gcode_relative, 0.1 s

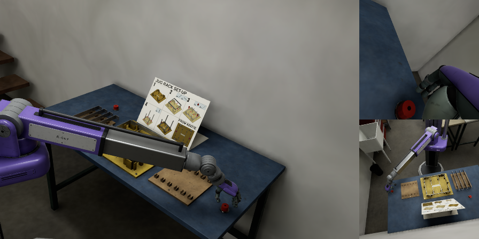R 814 -440 45, 0 0 -100, 88 -48 0, 51, tips 15 13 122, 21 79 123, 4 78 123, -12 79 120, -28 82 106. Base. Camera -5 -1280 1105, 46 73 -50, 87 -49 9

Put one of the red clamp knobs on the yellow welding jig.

G91 G1 X0.0 Y0.0 Z0.0 A0.0 B0.0 C0.0 S42.5
M100 (thumb) 0.9 7.2 -1.0
M100 (index) 0.0 -4.8 0.0
M100 (middle) 0.0 -2.3 -1.0
